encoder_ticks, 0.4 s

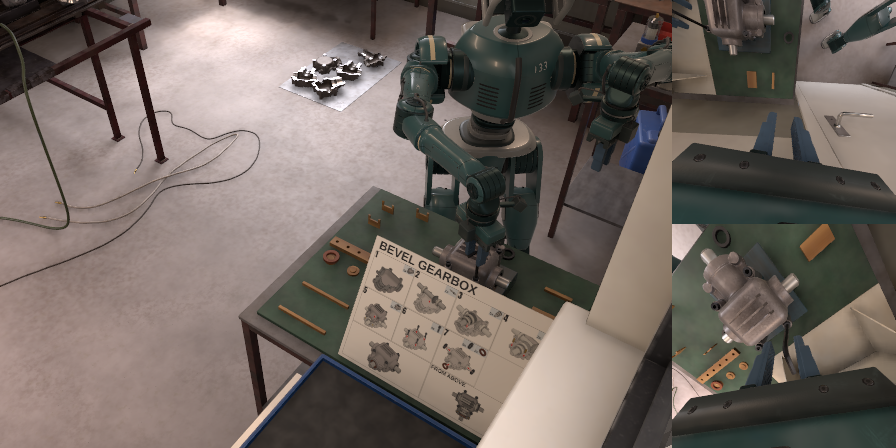R joints 100 14 -96 42 -78 96 -90, 618 -158 1075, -3 4 -100, 88 47 -1, 29. L joints 124 14 -99 56 -62 107 -91, 523 99 1258, 0 0 -100, -70 71 0, 22. Torso joints 426. Base. Camera 1645 -454 2157, -72 -1 -69, 0 100 -1
3190,2209,952,2522,1163,3137,1018,29,3456,2205,919,2690,1341,3267,1007,22,426,0,0,2048

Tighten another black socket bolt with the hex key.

3178,2178,961,2464,1166,3140,913,29,3457,2204,919,2690,1341,3267,1008,22,426,0,0,2048
